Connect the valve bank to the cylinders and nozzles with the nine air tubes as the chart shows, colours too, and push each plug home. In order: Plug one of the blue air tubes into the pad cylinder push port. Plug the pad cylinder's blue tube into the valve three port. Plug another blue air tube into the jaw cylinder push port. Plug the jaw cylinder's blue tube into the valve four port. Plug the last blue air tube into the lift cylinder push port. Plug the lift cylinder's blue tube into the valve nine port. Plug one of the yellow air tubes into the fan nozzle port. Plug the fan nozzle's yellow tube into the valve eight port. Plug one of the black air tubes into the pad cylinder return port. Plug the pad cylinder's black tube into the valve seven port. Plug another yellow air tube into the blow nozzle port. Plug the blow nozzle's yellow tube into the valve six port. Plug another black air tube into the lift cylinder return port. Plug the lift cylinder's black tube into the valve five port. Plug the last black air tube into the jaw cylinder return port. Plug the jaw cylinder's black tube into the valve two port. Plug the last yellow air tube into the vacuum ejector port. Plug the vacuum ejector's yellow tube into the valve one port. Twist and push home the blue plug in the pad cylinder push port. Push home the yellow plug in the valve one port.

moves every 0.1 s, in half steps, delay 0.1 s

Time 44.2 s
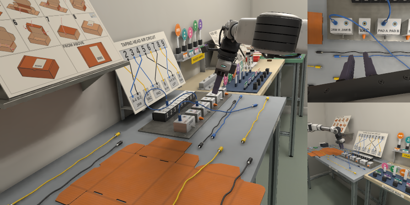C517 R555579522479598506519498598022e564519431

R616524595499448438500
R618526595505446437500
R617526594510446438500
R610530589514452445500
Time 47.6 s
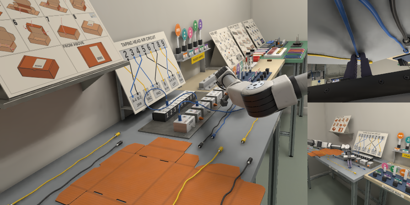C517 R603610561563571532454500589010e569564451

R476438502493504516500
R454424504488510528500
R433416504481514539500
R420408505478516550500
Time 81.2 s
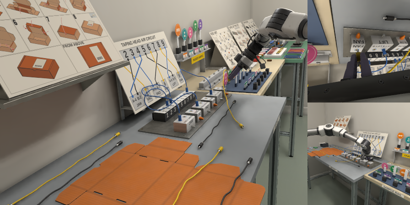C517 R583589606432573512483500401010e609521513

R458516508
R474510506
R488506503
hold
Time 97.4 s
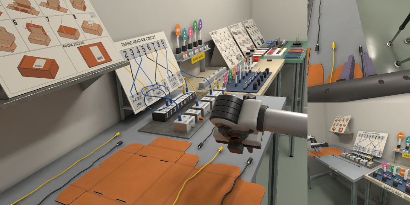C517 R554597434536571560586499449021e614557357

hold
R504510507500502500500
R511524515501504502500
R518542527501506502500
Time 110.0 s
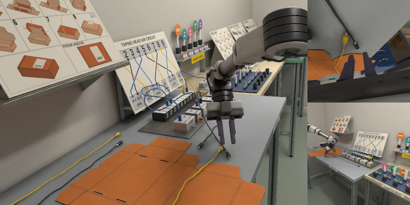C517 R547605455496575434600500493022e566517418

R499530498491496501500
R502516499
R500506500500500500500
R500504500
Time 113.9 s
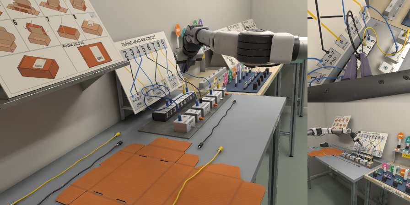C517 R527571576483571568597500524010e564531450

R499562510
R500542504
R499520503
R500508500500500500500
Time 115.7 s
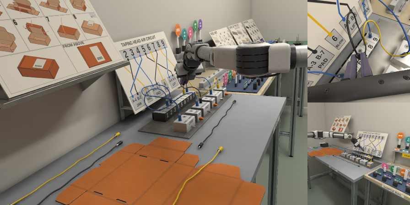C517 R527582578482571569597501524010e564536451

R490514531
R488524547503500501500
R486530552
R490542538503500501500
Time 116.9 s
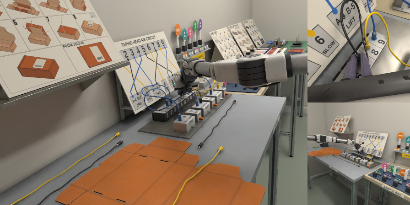C517 R524599589482568571597500524010e568548464

R499522498
R499510498
R499498498
R499496498
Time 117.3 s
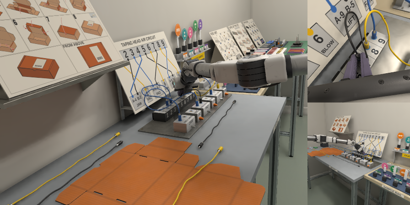C517 R524599589483569571597500524010e568547464

hold
hold
R499496498500498500512
hold
hold
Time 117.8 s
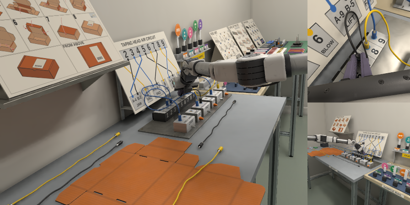C517 R524599589483569570597500524010e568547464

hold
R499496498
hold
R501496497
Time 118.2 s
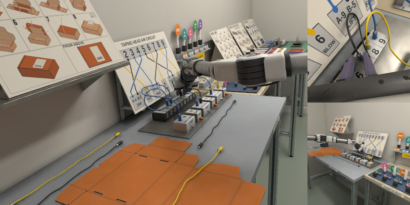C517 R524598589482569570597500525022e568546464

R505488488
R507468473
R510444457497502499500
R513420444493502500500
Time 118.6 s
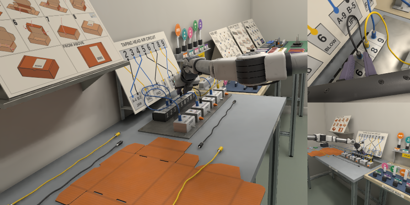C517 R525592584483570570597500524022e566542457

R517402434490500499500
R519396426489502497500
R519398422489504497500
R517414414491508496500
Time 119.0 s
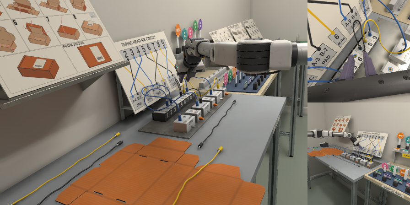C517 R528574571484574565597500524022e563528443

R516438400494514497500
R512464386497520499500
R509484377500524500500
R509496369503528501500
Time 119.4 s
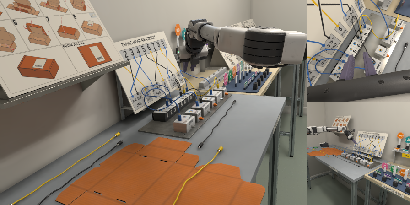C517 R531562550490576564599501514022e564526422

R509504365504530500500
R509512365503530498500
R508522368503530498500
R508536370504530500500
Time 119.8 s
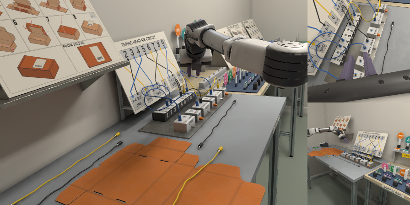C517 R533564522504575567600500494022e570536400

R508548375504530500500
R507554378502530499500
R506556380502530499500
R505558379503530498500
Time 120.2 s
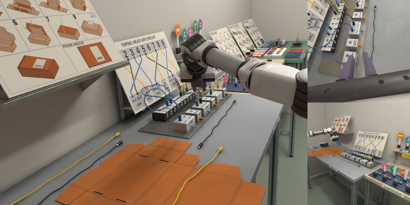C517 R534573497517573566597501474022e579548385

R507558378503530498500
R507560382503528498500
R507560389502524499500
R508560403501518497500
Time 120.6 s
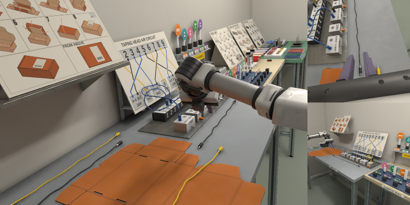C517 R535585472531571563590501456022e588557377

R505556418499512498500
R504546440500506500500
R503532461
R501518478
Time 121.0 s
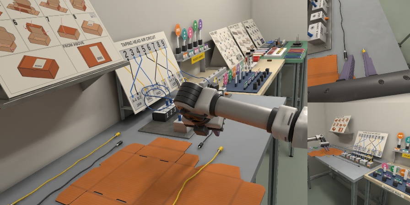C517 R537596457536570562586501449022e593561373

hold
hold
hold
R507512508
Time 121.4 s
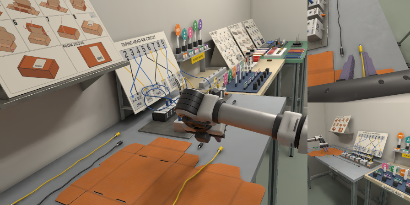C517 R537597455536570561586500449022e594562372

R512524516500502500500
R520542526499504498500
R522552534499506498500
R522552534
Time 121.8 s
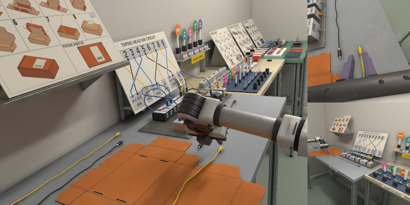C517 R540605460538570560585499447022e594566374

R518542527
R511528515
R505518509
hold
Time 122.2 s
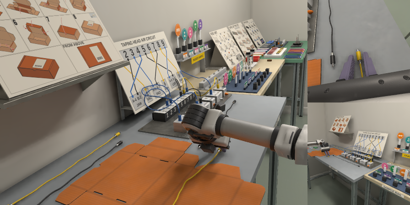C517 R543611464538570560584499446022e594569375

R501502502498502501500
R500502500498502501478
hold
hold
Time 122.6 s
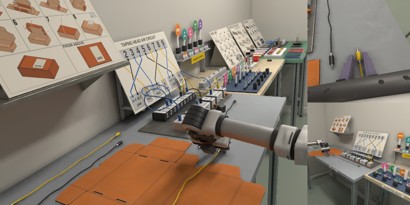C517 R543611464539571559584499446022e594569376

hold
hold
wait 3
R501492502
R501478502
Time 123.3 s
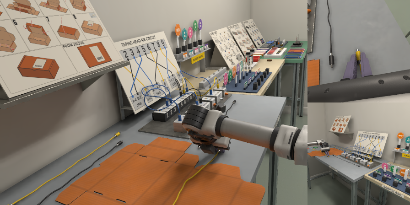C517 R543611464539571559584499446010e594569375

R503452498501502502500
R507430496501506502500
R514406492501512502500
R519390489498516501500
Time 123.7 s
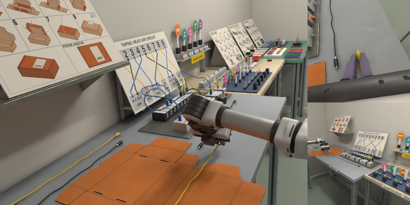C517 R544600464539571558583500444010e593563374

R522382487497520502500
R525380488497522502500
R528382488498522501500
R531388493498522501500
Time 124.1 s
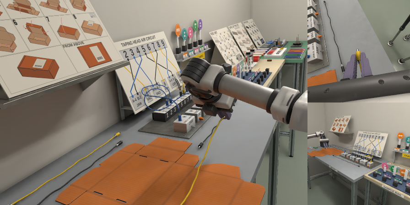C517 R549576461546573551574501433010e589550373

R536406514497522502500
R541430539497524502500e470450527
R548460567497522502500e466466536
R554482589499522503500e462478546
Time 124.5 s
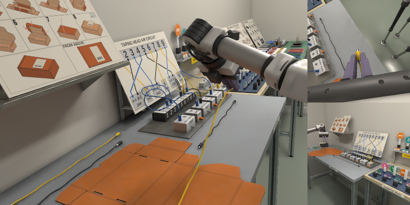C517 R556558465552575541562500422010e583539378

R560494602499522503500
R561498608498522504500
R562502610498520504500
R561502608499520503500
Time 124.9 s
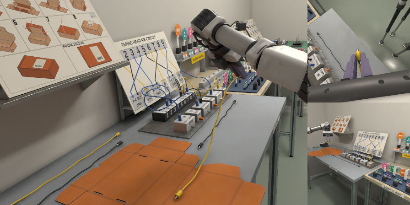C517 R570556490556577530547500412010e574537392

R561500608499520503500
R561498608499522503500
R562498610499522503500
R562500610500520504500e474480610
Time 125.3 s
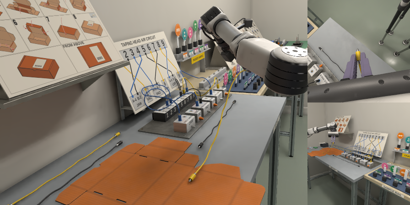C517 R582556509558578521535500406011e565534414

R560500606500520504500e482474612
R553504603499520510500
R534512598498520520500
R511524591495520535500
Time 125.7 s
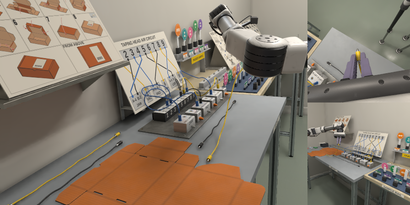C517 R594557533554583510518500402011e563528438

R482540580494520552500
R455550570495518568500
R438556564496518576500
R431560561499518582500
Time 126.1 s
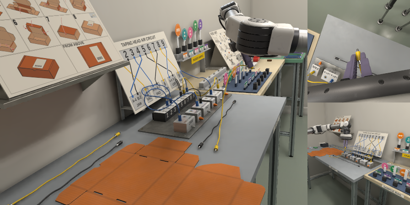C517 R589566547522598502506501400011e567517458

R431562561500518583500
R430562559503518584500
R429562558506518582500
R430562555509518576500
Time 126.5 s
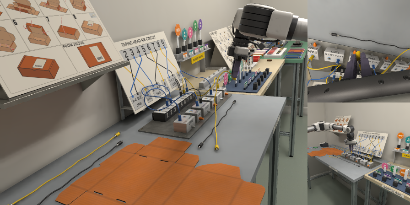C517 R575578560465594503492500400010e574511472

R431556545508514560500
R431548536507510544500
R434538525506506526500
R441530514503504512500
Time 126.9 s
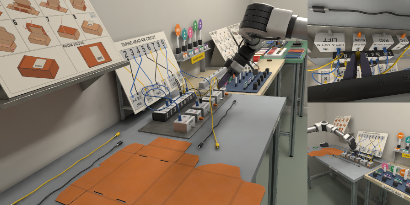C517 R562589569433573512482500402010e577515480

R455518506
R469512502
R484506500
hold
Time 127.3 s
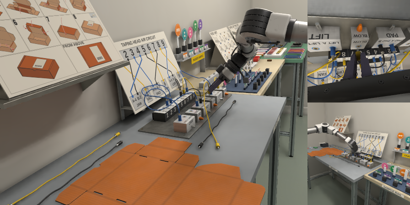C517 R553592571431571514481500402010e577517480

hold
hold
R491504501499500503500
R484510500500500504500
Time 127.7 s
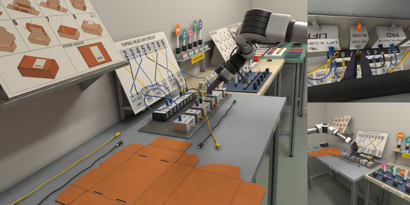C517 R552593571430570513481500402010e577517480

R487518501500500504500
R491522501
R498526501
R500528500
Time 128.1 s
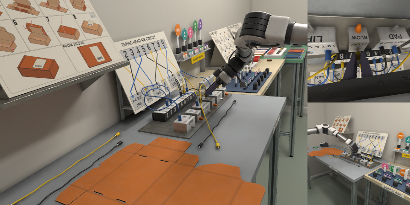C517 R551596571429569514481500402011e577519481

R498532501
R497534499
hold
R499524498500500496500
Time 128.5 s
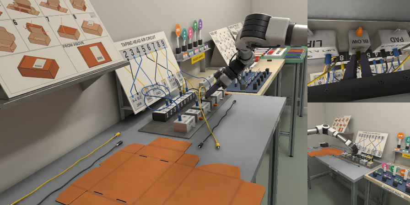C517 R551597571428568514481500402011e577521482

R499512498
R497500499
R497498499
hold
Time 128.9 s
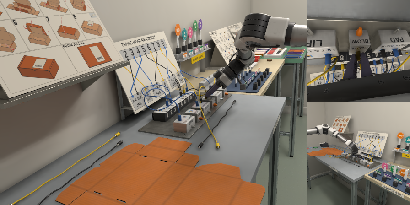C517 R551597571429569514481500402011e576520481

R500496500
hold
R500498500498500501511
hold
hold
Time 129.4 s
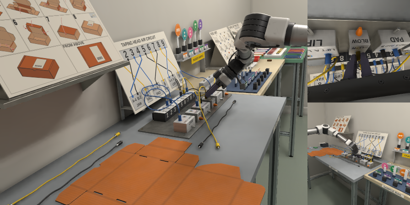C517 R551597571429569514481500402011e577520481

hold
hold
R500500500
R502500499
R508492498
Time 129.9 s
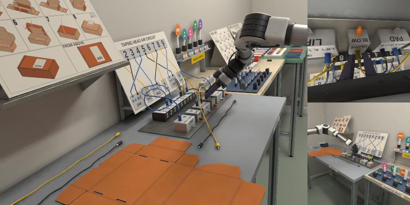C517 R551597571429569514481500402022e577520481

R517480497
R532460495500500496500
R547442489498498492500
R554424482498496489500
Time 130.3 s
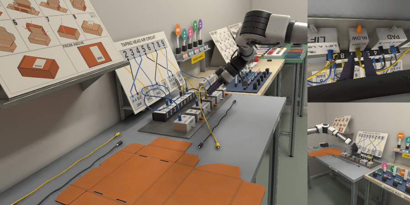C517 R557589570431571513481500402022e577514480

R556420472497492488500
R541434451498480485500
R519458426498464485500
R492486396499444487500
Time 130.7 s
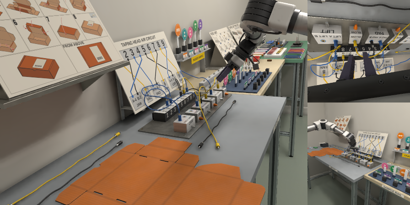C517 R565577562436577506491500400022e577505474

R476508375499432491500e478502450
R465518365500426493500e473512442
R462522364500424493500
R462522364502426492500
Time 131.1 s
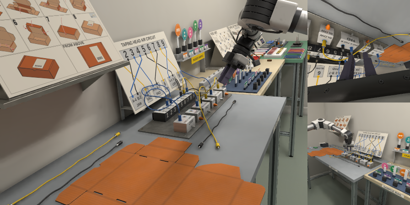C517 R560578537445581479537501407022e572506462

R463522366503426494500
R462522367503426494500
R462522367503428494500
R461522370504430495500
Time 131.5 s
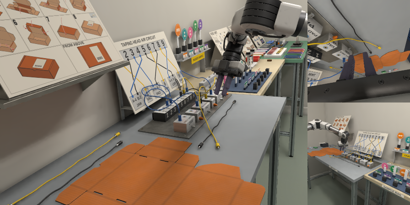C517 R552582510466584457578500438022e567508445

R463522373505434497500
R466528383503444498500
R472534396503456498500
R477540416502472499500
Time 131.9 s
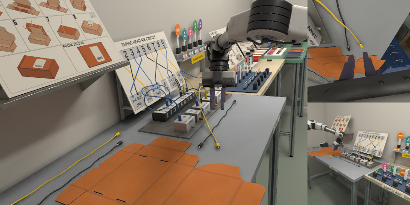C517 R545587484489586450597500477022e567511426

R482540434502486499500
R488532456
R494520474500498500500
R496510489
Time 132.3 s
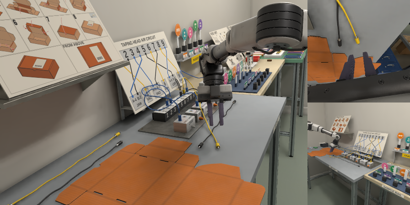C517 R542595472494587450599499487022e567513418

hold
hold
hold
R503520501488500503500
